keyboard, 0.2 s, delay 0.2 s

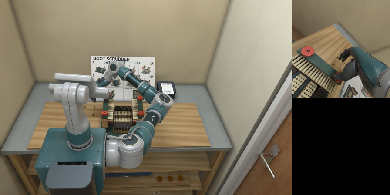R -209 836 962, 0 100 0, -97 0 -24, 51, tips 22 8 125, 24 74 125, 6 74 126, -10 40 66, -22 39 60. Base. Camera 996, 5 64 77, 100 -7 0

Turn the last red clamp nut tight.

> d12 f1 w13 x16 thumb -4 2 0 B 0 0 0.1
